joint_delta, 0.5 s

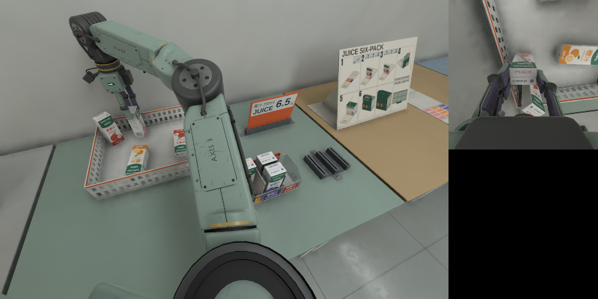R joints -20 110 -96 54 -70 97 -39, 661 482 943, 0 0 -100, -92 -40 0, 47. Torso joints 595. Base. Head 15 48. Camera 232 20 1323, 65 17 -74, 26 -97 0

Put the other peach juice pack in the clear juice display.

R582557562600537540428497 B500500500 E500499
